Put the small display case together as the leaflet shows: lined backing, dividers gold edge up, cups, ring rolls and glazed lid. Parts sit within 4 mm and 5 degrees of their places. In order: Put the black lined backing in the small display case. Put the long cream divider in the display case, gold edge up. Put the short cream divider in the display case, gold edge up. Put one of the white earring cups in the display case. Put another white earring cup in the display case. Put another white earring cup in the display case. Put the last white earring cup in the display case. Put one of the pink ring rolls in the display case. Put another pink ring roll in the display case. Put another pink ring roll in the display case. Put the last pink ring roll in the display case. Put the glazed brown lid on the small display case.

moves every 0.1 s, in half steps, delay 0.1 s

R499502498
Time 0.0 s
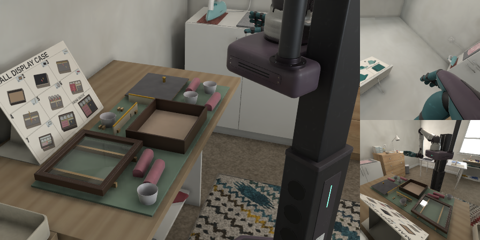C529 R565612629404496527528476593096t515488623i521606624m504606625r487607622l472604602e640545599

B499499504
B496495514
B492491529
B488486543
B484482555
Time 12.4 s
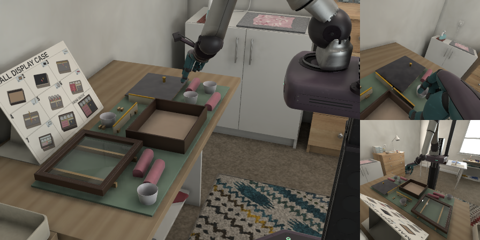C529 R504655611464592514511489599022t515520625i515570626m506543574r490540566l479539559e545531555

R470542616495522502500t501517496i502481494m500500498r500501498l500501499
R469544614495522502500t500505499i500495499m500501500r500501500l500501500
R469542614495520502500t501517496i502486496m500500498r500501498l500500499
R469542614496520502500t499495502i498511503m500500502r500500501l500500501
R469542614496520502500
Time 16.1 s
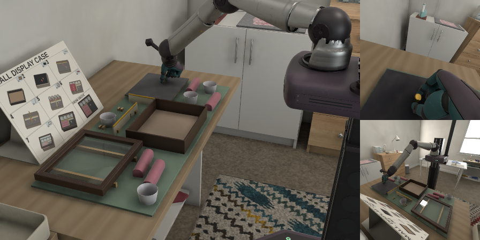C529 R485689678468593519550500586003t516534625i515561625m506543575r490540566l478539560e542585601

Ri500497500
Rt500503499i501496499m500500499
Rt500507497i501492497m500500497r500500498l501500498
Rt501511496i502489496r500500497
Rt500507497i501493497m500500497l501500497
Rt500504499i501497499m500500497r500500497
Rm500500497r500500497l500500498
Rm500500497l500500498
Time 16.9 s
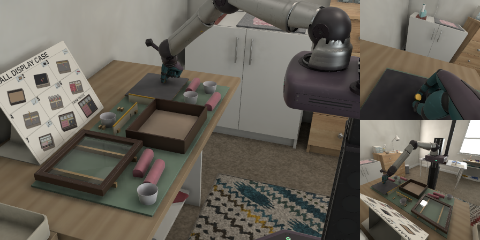C529 R486689678468593519550500586001t516536624i516559625m506544570r490540562l479540556e541585601

Rm500500497r500501498
hold
Rl500501499
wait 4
R499498498
hold
hold
hold
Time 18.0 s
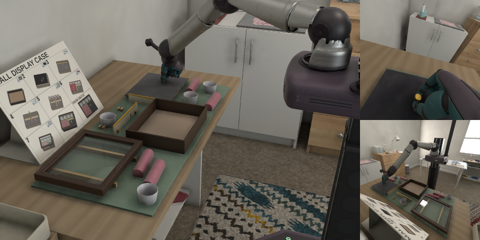C529 R485689678468593519550500586001t515536624i516559625m506544567r490541560l479541554e541585601

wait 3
R502480499
R501460497
R501444497e504446494
R503440497t502505499
R502438495i500495498r500500499
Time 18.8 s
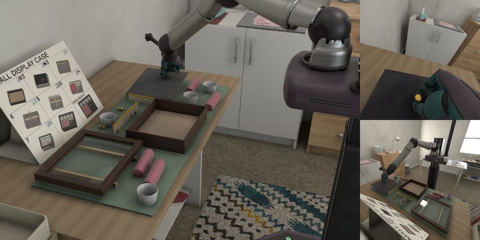C529 R485681678468593519550500586001t515535624i516559625m506544567r490541560l479541554e542578600

R503440492t502506498i500494498m500500499l500500499
R505448472t502508498i500493498m500501498r499501498
R510458448503500501500t502509497i501493498l500501498
R516472412t501510497i501492498m500501497r500501498
R522486386505502502500t501511496i501491497r500501498l500501498e476428425
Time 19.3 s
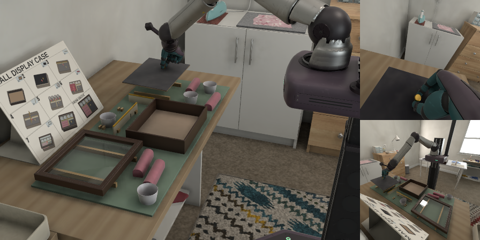C529 R487670671467592520550499586001t516536624i516558625m506545565r490542558l478541552e542564595

R524494370505502502500r500501498e471432408
R523496363505502502500t502512496i502490496m500500499
R523496363505502502500
R525496362505502502500
R526496364505502502500
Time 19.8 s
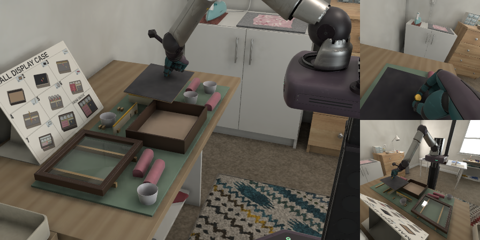C529 R491669642466591524552497586001t516536624i516558625m506545563r490543556l478542551e535552574

R526496364505500502500
R526498364505500502500e494468411
R523498363505500502500e496472412
R523498363505502502500e501476417
R523496368505502502500e504478424
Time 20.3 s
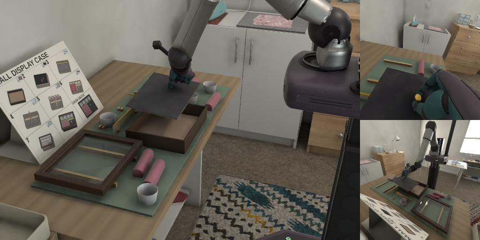C529 R496668612464589528552494585001t516536624i516558625m506545563r490543556l478542551e533546554

R521498388
R516498417
R510500452502500499500
hold
R501502493
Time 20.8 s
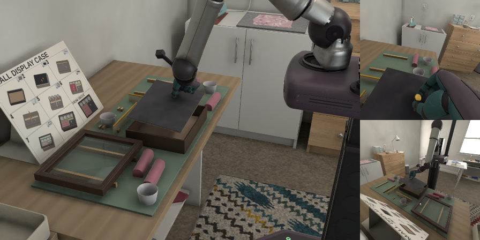C529 R499667596464588530552492585001t516536624i516558625m506545563r490543556l478542551e533544545

hold
hold
R503514497499500503500
R504528494499498503500
R504534494
R503528497501496502500
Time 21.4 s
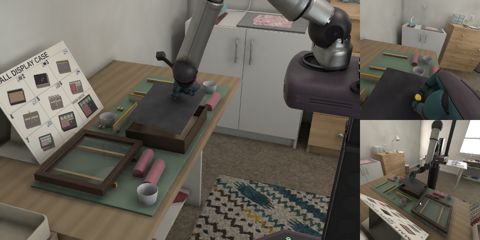C529 R499670595463588530552493585001t516536624i516558625m506545563r490543556l478542551e531547544

R501522497500492500500
R501518497500490500500
R501518497499492498500
R500520496498496496500
R498524496498500495500
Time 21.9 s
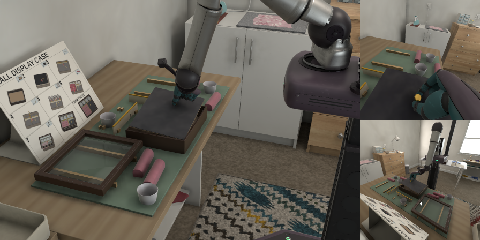C529 R499675595462588528547493588001t516536624i516558625m506545563r490543556l478542551e530550544

R498526496497502493500
R499526498497502493500
R499526498498502495500
R499528498496504495500
R501530497
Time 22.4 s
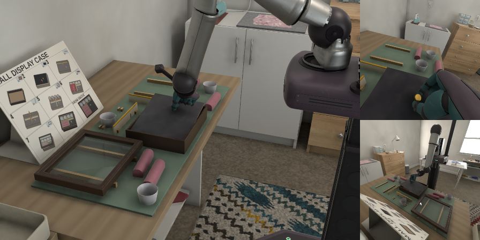C529 R499680595467591526548492587001t516536624i516558625m506545563r490543556l478542551e527555546

R499530498495502498500
R502530499493502499500
R501526502490502502500
R503526501488500503500
R504526500487500506500
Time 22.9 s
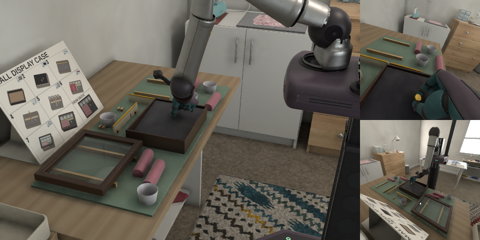C529 R498687595468592522550497587001t516536624i516558625m506545563r490543556l478542551e526558550

R503524501487500506500
R503524501489500505500e501500513
R503522501490500502500t501509498i501493498e501500513
R502516499492500501500t500503499i500497499e501500508
R502508499496500502500t500499500i500501500e502494505
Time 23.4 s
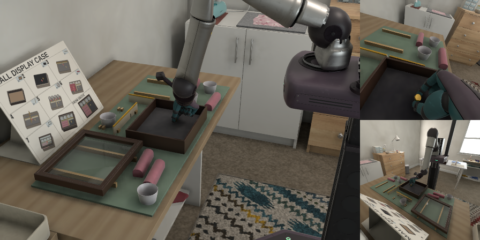C529 R499692595465593514550506587001t516536624i516558625m506545563r490543556l478542551e526560552

Rt500497500i500503500e503492501
Rt501495500i500505500
Rt500493500i499508501m500498503r500499502l501498502
Ri498509501m500499503r500498506l500499503
Ri498510501m500499508r500499504l501498506
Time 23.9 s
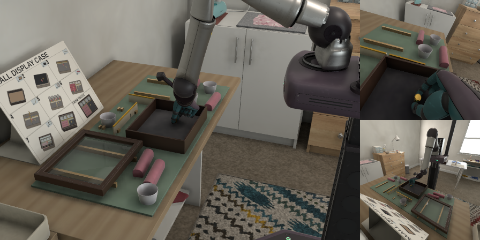C529 R499692595465593513550507587008t516530624i516561624m507544564r490542557l478541552e526560552

Rt499499500i498510501m500501505r500499503
Ri498510501m500500504r500500502l500500502
R502502499m500500502l500500502
R502492499m500500502r500500502
R502478499i499507501m500500502r500500502
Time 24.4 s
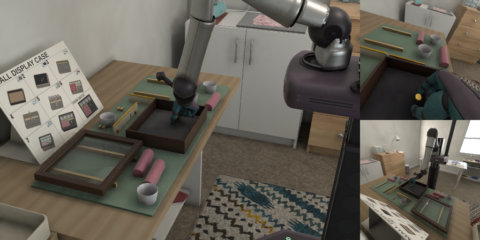C529 R498692595465593513549507587013t515527624i515568625m507544571r490541562l478540557e526560552

R502460499i499503501m500500502r500500502l500500501
R501446497i501495500r500500502l501500501
R501446497i501493500m500500502
R501456497
R501474497r500499501
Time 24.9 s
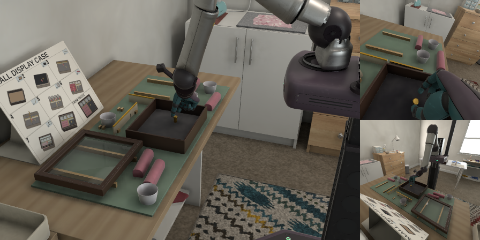C529 R499682595465593513550507587014t515527624i515568626m507543574r490541565l479539559e530550554

hold
hold
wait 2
Rt500496501i500505501m499500504
Rt500484502i500518502m499502520
Rt500470501i502529501m497522542
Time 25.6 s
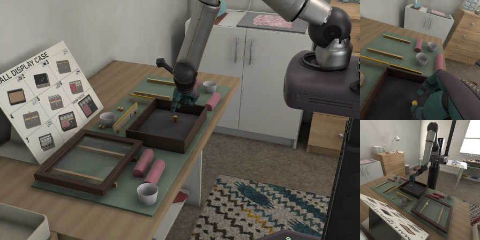C529 R499680595465593513550507587016t515526625i515570626m506543576r490540566l479539559e531549554

R502500499t500466498i506530498m497554545
Rt500474496i506522496m500554530
Ri507511497m503541510
Rm503520500
hold
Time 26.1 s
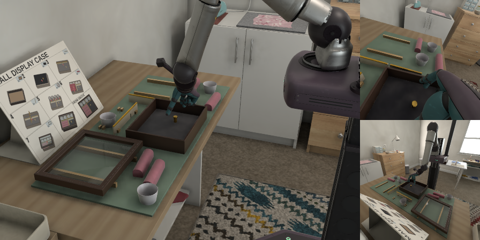C529 R499680595465593513550507587096t515488623i522602625m506600626r490540566l479539559e531549554

Rm500504500
hold
Rt500502501i500501500m500498500
R491500510499498498500t500518502i500490500m500488500
R478500529499496494500
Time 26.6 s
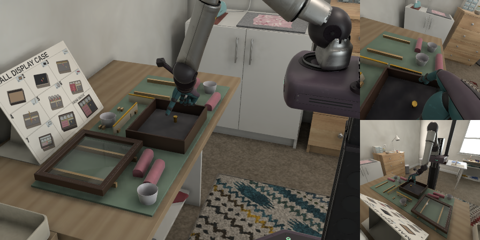C529 R498680596465593513549507587096t515491624i524600626m506603625r490540566l479539559e531549554

R460500557501494488500i500490499m500488500
R448502580502492484500t500509499i500491499m500488500
R437502595503490481500t500512500i500489500m500488500
R432500600503488481500t500514500i500487500m500488500
R432500600503488481500t500512500i500487500m500488500
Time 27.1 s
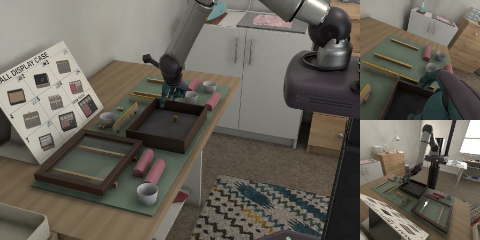C529 R487680613475596512544500590053t515514625i524582625m506583625r490540566l479539559e531555568

R434498599503488481500t500509500i500488500m500488500
R442500587504490483500t500509500i500488500m500488500e498552545
R454500568503492488500t500509500i500490500m500488500
R472500541503494492500t500502499i500499499m500498499
R487500519t501507498i500496499m500496499r500501498l500500499
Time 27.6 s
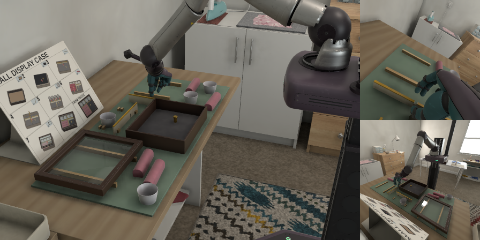C529 R476680631486598512538494593024t515527624i524566625m506566625r490540566l479539559e531567578

Rt500501500i500499500m500499500r500501500l500500501
Rt500505499i500496500m500496500r500500499l500500499
Rt500507499i499496500m500495499r500500497l500500498
Rt500499500i500501500m500499500r500500501l500499500
R501510497t500496501l500500501
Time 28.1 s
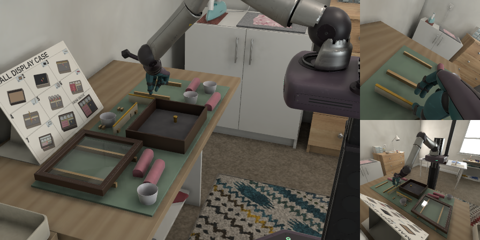C529 R475680632487598512537494593014t515533623i523562625m506563624r490540563l479539558e530567578

R501526497t500501500i500499500m500499500r500500502
R501540497503500501500t500498500i500501500m500501500r500500501
R503546497t500506499i500497500m500497500r500500499l500500499
R503542497t500498501i500501501m500501501r500500501l500500501
R503534497
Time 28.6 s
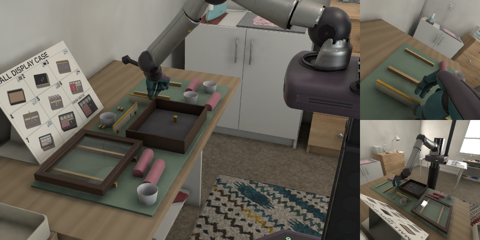C529 R475687632486598513537493593015t515533623i523563625m506562625r490540565l478539559e529573578

R501522497i500501500r500500501
R501512497
hold
Rt500501500i500499500m500498500
Rt500505500i500496500m500495500
Rm500495500
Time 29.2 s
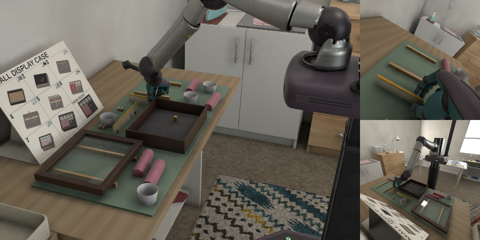C529 R475690632486598513537493593018t515530624i523563625m506563626r490540567l478539560e528576578

Rt500505500i500495500m500494500
Rt500505500i500495500m500494500
Rt500504500i500495500m500494500
Rt500504500i500495500m500494500
Rt499500500i500495500m500499499
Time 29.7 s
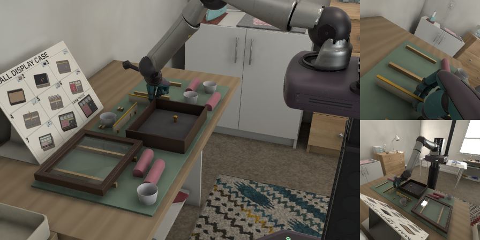C529 R475690632486598513537493593003t515537625i523556625m506555626r490540567l478539560e528576578

Ri500495500
Rt500508498i500498499m500496498r500500499l501500499
Rt502516495i499496498m500492497r500500497l501500497
Rt502521492i498495496m499491496
Rt502518493i498493497r500500497
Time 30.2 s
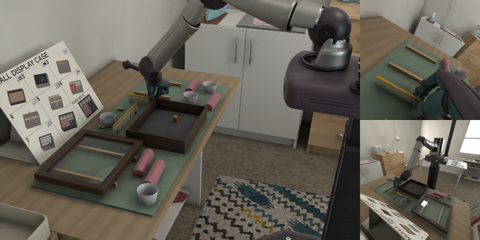C529 R475690632486598513537493593001t515538625i524554626m507553626r490540565l479539558e528576578

Rt502518493i498491496m499490495r500500497l501500497
Rr500500497
Rr500500497
Rr500500497l500500498
hold
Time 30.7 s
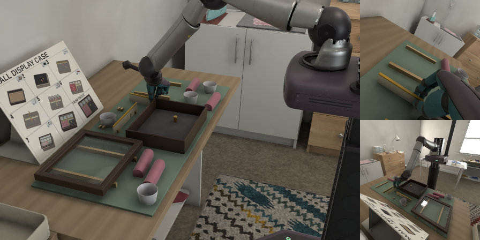C529 R475690632486598513537493593000t516539624i524554625m507553625r490540560l479539554e528576578

Rm498490495r500501497l500500498
R502486499
R502464499
R501442497r499501498l500501499
R501430497
R500430491500494500500e518432492
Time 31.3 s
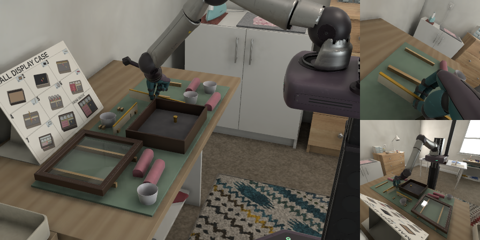C529 R475683632486598513537493593000t516539624i524554625m506553625r490541557l479540552e530569578

R503434481500486500500e520428485
R505450467500474500500t501517494r500502499l500501499e519428479
R507468456500464500500e517436475
R510484448500458500500
R510494443500456500500
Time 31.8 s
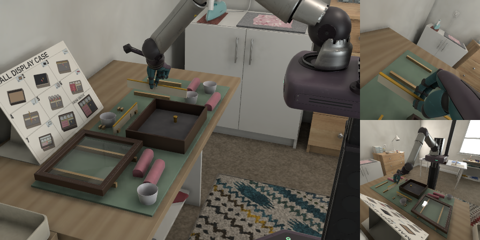C529 R476672626484598511521493597000t515539625i524554625m506553625r490543556l478541551e533555573

R510498443500454500500
R508500444500454500500
R508500444500454500500
R508502444500454500500
R510502443500454500500
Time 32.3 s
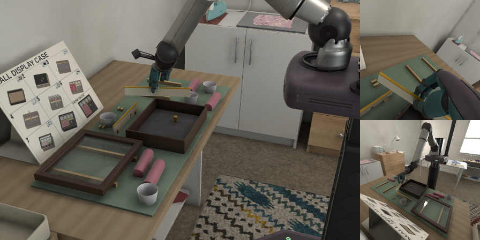C529 R477671614481598505486493599000t515539625i524554625m506553625r490543556l478541551e534548565

R510502443499454498500
R510500443500454500500
R508500444500454500500
R510502443500454500500
R508500444500454500500
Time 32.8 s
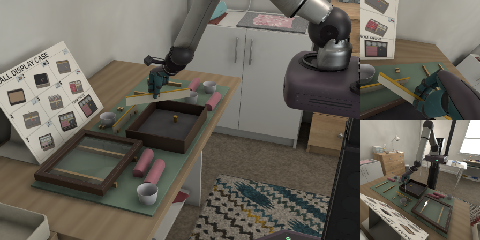C529 R479671602481598498453493588000t515539625i524554625m506553625r490543556l478541551e538543567

R508502444500454500500
R506500445500452500500
R506502445500452500500
R507502447500454500500
R507506456498460501500
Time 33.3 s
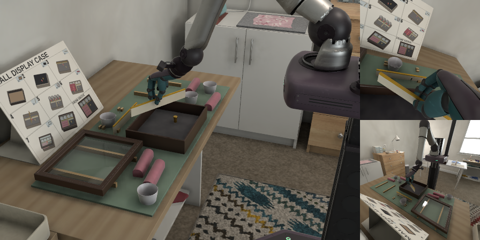C529 R480671590484598492425493566000t515539625i524554625m506553625r490543556l478541551e543542578

R506512469498468501500
R504514483498478501500
hold
hold
hold
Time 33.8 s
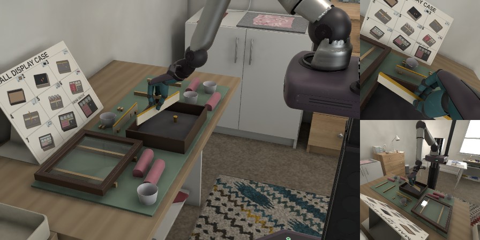C529 R481673585486598489414493550000t515539625i524554625m506553625r490543556l478541551e546545585

R501504497501498502500
R500518496503494501500
R500534496504488500500
R498544496506484499500
R501544497504478500500
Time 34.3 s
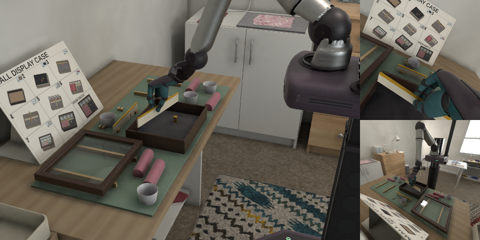C529 R481677584486598489412492546000t515539625i524554625m506553625r490543556l478541551e545549587

R503540497503474501500
R505536498500470500500
R503530497500476500500t501517493m500489494
R503526497500484500500
R501524497
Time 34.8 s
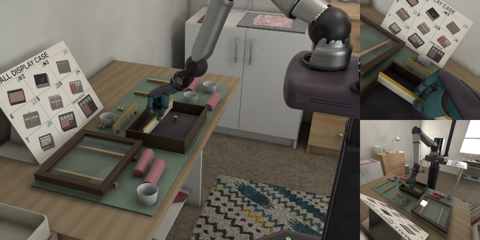C529 R481685584488599488404492529000t515538624i524554625m507552625r490543556l478541551e547557596

R501522497
R501516497i498492497m498490495
hold
hold
hold
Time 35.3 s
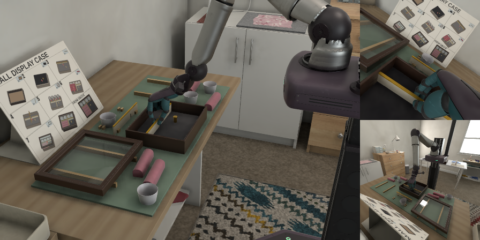C529 R481688584488599488404492527000t516538624i524554625m508552625r490543556l478541551e546560598

hold
Rt500514495i499494498m498492496
Rt500505499i500498500m499497499
Rt500499500i500501500m500501500
Rt500497500i500503500m501503500
Rt500495499i500505499m501505499
Rt499493499i500508499m500510499r500498504l500500503
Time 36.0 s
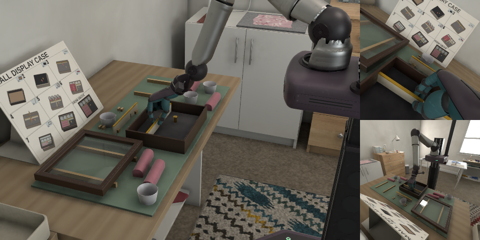C529 R482688584488599488404492527006t516535624i524556625m508555625r490543556l478541551e546560598

R501502497t499496500i500505500m499508500l500499503
Rm498504501r500498507l501498506
R501498497r500500504l500499504
R501480497t500501500m499499500r500500503l500500503
R499460498r500500502l500500502
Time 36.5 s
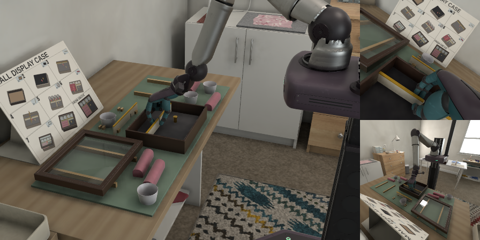C529 R482687584488599488404492527016t515531624i524562625m506562626r490541562l478540557e547559597

R497442499502500499500r500500502
R493436503504500498500t500498500i500502500m500502500r500500502
R473446514514502496500r500500502l501500501
R452460525523504492500
R430478535531506491500r500499501
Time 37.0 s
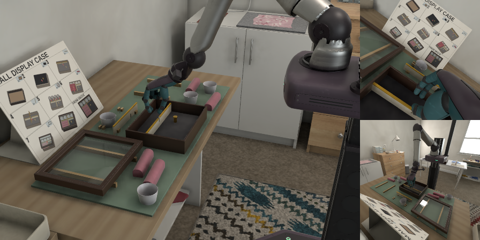C529 R478676587490599495404492527019t515530624i524563625m506563625r490541565l479540559e546548588

R416490541536506488500l500499501
R411498546538506488500
R409500546540506487500
R414506544540506487500
R422512536539506489500
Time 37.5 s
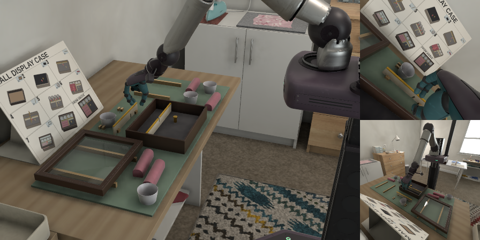C529 R460675598501598521405494530019t515530624i524563625m506564625r490540566l478539560e529554556

R445526520533504490500
R470534507525502493500
R491528500
R499516498
hold
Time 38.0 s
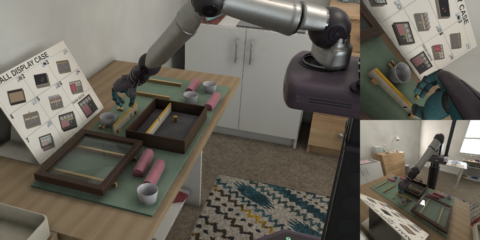C529 R453680602506593537405494531019t515530624i524563625m506564625r490540566l478539560e522570536

hold
hold
R502502499
hold
R502502499
R502502499
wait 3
